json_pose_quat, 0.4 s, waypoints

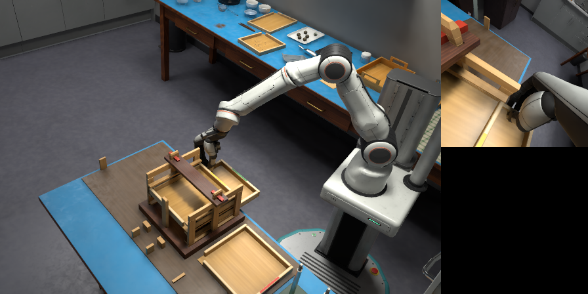R 322 -541 77, 13 29 -95, -19 -93 -31, 6, tips 22 52 176, 34 79 177, 8 80 177, -14 58 83, -29 54 77. Base. Camera 1330 203 1255, -63 -43 -65, -61 79 7
{"arm": {"position": [0.322, -0.541, 0.077], "rotation": [0.150, -0.982, 0.104, -0.049], "gripper": 0.006, "thumb": [0.022, 0.052, 0.176], "index": [0.034, 0.079, 0.177], "middle": [0.008, 0.080, 0.177], "ring": [-0.014, 0.058, 0.083], "little": [-0.029, 0.054, 0.077]}, "base": [0.000, 0.000, 0.000]}

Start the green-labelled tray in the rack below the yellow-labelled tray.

{"arm": {"position": [0.332, -0.543, 0.077], "rotation": [0.153, -0.981, 0.104, -0.051], "gripper": 0.000, "thumb": [0.025, 0.086, 0.161], "index": [0.030, 0.062, 0.170], "middle": [0.008, 0.064, 0.169], "ring": [-0.014, 0.058, 0.082], "little": [-0.028, 0.054, 0.077]}}
